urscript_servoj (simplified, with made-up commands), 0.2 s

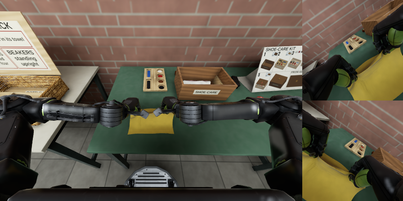R joints 78 43 -93 135 -150 79 -87, 415 -68 81, 13 16 -98, 98 12 15, 0, tips 16 44 122, 20 58 125, 4 56 125, -13 52 122, -28 54 109. L joints 78 43 -94 137 29 -81 95, 407 70 83, 14 -16 -98, -98 11 -16, 0, tips 15 -39 124, 21 -50 126, 4 -47 125, -13 -47 122, -28 -49 109. Torso joints 362. Base. Head 0 49. Camera 100 0 528, 66 0 -75, 0 -100 0
right: servoj([1.3553, 0.7473, -1.6190, 2.3570, -2.6240, 1.3839, -1.5173])
right: rq_move(255)
right: set_thumb([0.016, 0.044, 0.122])
right: set_index([0.020, 0.058, 0.125])
right: set_middle([0.004, 0.056, 0.125])
right: set_ring([-0.013, 0.052, 0.122])
right: set_little([-0.028, 0.054, 0.109])
left: servoj([1.3641, 0.7482, -1.6362, 2.3902, 0.5000, -1.4148, 1.6560])
left: rq_move(255)
left: set_thumb([0.015, -0.039, 0.124])
left: set_index([0.021, -0.050, 0.126])
left: set_middle([0.004, -0.047, 0.125])
left: set_ring([-0.013, -0.047, 0.122])
left: set_little([-0.028, -0.049, 0.109])
set_torso([0.362])
set_base([0.000, 0.000, 0.0000])
set_head([0.0010, 0.8517])

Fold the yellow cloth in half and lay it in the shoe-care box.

right: servoj([1.4136, 0.7490, -1.5740, 2.3706, -2.5220, 1.4091, -1.5382])
right: set_thumb([0.017, 0.054, 0.118])
right: set_index([0.020, 0.049, 0.122])
right: set_middle([0.004, 0.052, 0.123])
left: servoj([1.4367, 0.7458, -1.5998, 2.3949, 0.6109, -1.4284, 1.6418])
left: set_thumb([0.017, -0.055, 0.118])
left: set_index([0.020, -0.038, 0.120])
left: set_middle([0.005, -0.043, 0.123])
left: set_ring([-0.013, -0.048, 0.122])
set_base([0.000, 0.000, 0.0002])
